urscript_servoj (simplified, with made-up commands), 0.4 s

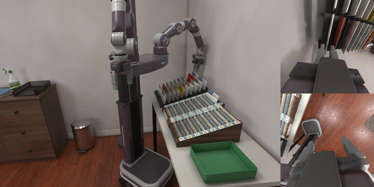R joints 55 7 17 130 0 26 -55, 215 -404 394, 0 0 -100, 0 -100 0, 94. L joints 72 60 7 81 -7 42 -113, 180 609 232, -13 -13 -98, -71 -68 18, 20. Torso joints 952. Base. Camera 831 -978 671, -61 70 -37, 77 64 -5
right: servoj([0.9531, 0.1141, 0.2980, 2.2698, 0.0023, 0.4560, -0.9547])
right: rq_move(0)
left: servoj([1.2534, 1.0521, 0.1215, 1.4072, -0.1209, 0.7244, -1.9645])
left: rq_move(201)
set_torso([0.952])
set_base([0.000, 0.000, 0.0000])

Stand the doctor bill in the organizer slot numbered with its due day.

left: servoj([1.2546, 1.0919, 0.1399, 1.3924, -0.1289, 0.6802, -1.9557])
set_base([0.000, 0.000, -0.0002])
